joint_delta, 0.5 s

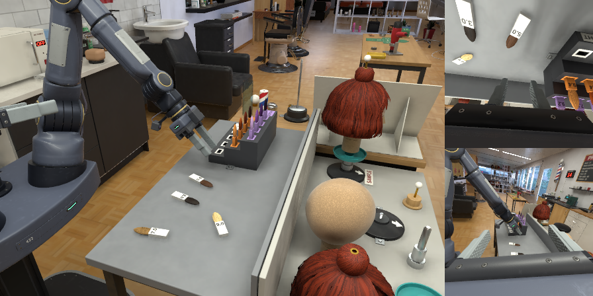R joints 40 -12 26 126 76 78 47, 342 -87 358, 29 95 -7, 93 -27 24, 110. L joints -33 18 -50 122 66 3 -77, 496 295 114, 64 4 -76, -7 100 -1, 42. Torso joints 468. Base. Camera 836 -460 559, -32 82 -48, 93 36 -2

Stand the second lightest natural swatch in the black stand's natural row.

R500500500501500500499500 L189710316511481576788500 B500500500
